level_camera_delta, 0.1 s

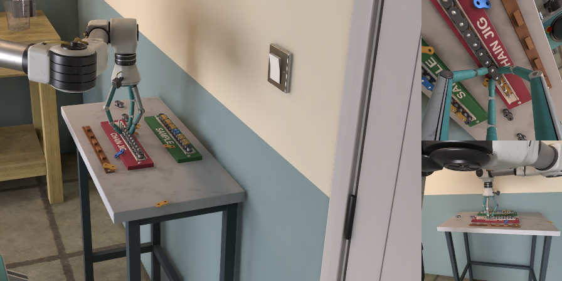R -225 725 1714, 0 100 0, -76 0 65, 22, tips 0 -16 199, 17 11 200, -14 8 199. Base. Camera 756, 1 40 92, 100 -3 0

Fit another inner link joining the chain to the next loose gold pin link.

R500497500500500500508t500494500i505503500m494504500
